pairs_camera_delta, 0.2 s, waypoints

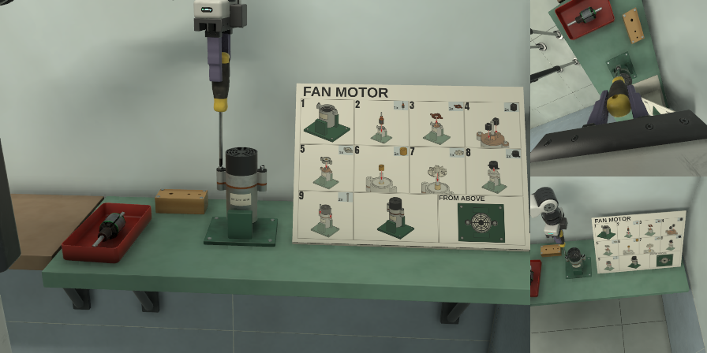R -78 -179 987, -1 94 34, 25 -33 91, 32. Camera 472, 0 -94 -34

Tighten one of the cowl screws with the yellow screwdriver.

position x=+0 y=+5 z=+1 rotation rx=+0.0 ry=+4.3 rz=+1.6 grip=-9
